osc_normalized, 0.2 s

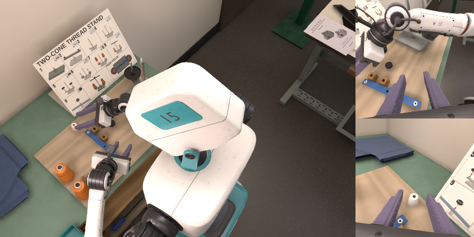R 636 -27 78, 69 49 -53, 58 -82 0, 55. L 378 -16 144, 27 -70 -66, -93 -36 0, 42. Base. Camera -78 318 1334, 25 -41 -88, -84 -54 1

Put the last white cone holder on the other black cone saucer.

[0.000, 0.001, -0.013, 0.000, 0.000, 0.000, 0.15, 0.000, 0.000, 0.000, 0.000, 0.000, 0.000, 0.35, 0.000, 0.000, 0.000]
